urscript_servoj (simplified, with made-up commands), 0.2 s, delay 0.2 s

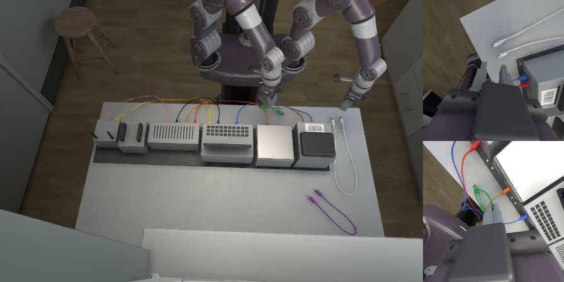R joints -49 3 14 114 1 37 -15, 293 87 155, 12 16 -98, 89 -45 4, 3. L joints 45 0 21 117 1 41 14, 272 395 116, 1 -1 -100, 86 -51 1, 30. Torso joints 623. Base. Camera 914 -105 1139, -41 -4 -91, -5 100 -2
right: servoj([-0.8605, 0.0547, 0.2430, 1.9948, 0.0215, 0.6426, -0.2663])
right: rq_move(248)
left: servoj([0.7783, 0.0076, 0.3641, 2.0503, 0.0176, 0.7212, 0.2486])
left: rq_move(172)
set_torso([0.623])
set_base([0.000, 0.000, 0.0000])

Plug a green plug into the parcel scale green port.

right: servoj([-0.8117, 0.0586, 0.2692, 2.0263, 0.0153, 0.6464, -0.6161])
right: rq_move(254)
